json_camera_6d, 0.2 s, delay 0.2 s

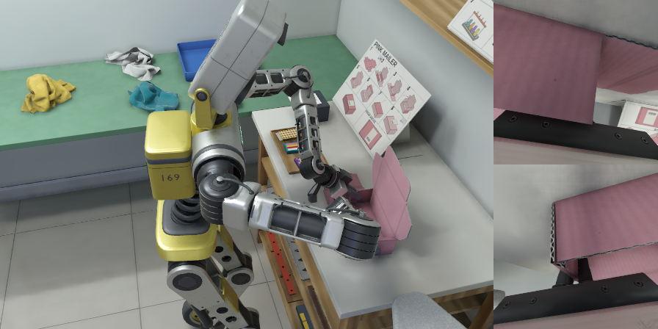R 372 240 1385, 59 57 57, -10 -65 75, 9. L 357 99 1539, 77 43 48, -10 -65 75, 2. Base. Camera 1121, 0 -75 -66
{"right": {"position": [0.372, 0.240, 1.385], "rotation": [-0.798, 0.502, 0.334, -0.098, -0.653, 0.751], "gripper": 0.009}, "left": {"position": [0.357, 0.099, 1.539], "rotation": [-0.631, 0.627, 0.456, -0.104, -0.651, 0.752], "gripper": 0.002}, "base": [0.000, 0.000, 0.000]}

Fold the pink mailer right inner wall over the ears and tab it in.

{"right": {"position": [0.375, 0.237, 1.382], "rotation": [-0.799, 0.498, 0.339, -0.090, -0.655, 0.750], "gripper": 0.004}, "left": {"position": [0.355, 0.107, 1.544], "rotation": [-0.644, 0.615, 0.455, -0.094, -0.653, 0.751], "gripper": 0.000}, "base": [0.000, 0.000, 0.000]}
